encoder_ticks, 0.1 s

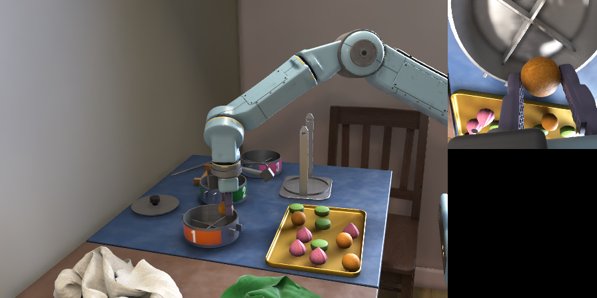R joints -15 53 14 71 -31 68 -17, 652 235 75, 0 0 -100, 48 -88 0, 34. Torso joints 464. Camera 290 1201 566, 34 -89 -32, -94 -34 -4
1882,2653,2203,2854,1690,2817,1852,34,464

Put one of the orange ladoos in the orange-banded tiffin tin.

1881,2676,2201,2864,1696,2778,1870,34,464
